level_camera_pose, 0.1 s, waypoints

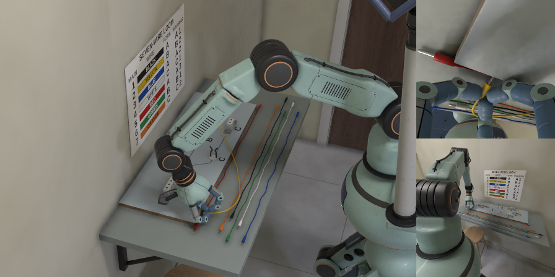R 25 1238 1271, 42 90 7, 28 -21 94, 5, tips 0 -13 132, 7 6 132, -8 4 132. Base. Camera 1254, 1 61 79, 100 -2 0
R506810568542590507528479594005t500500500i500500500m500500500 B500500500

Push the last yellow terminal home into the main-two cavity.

R503809568537593507529481594000t500506497i498494496m503495497
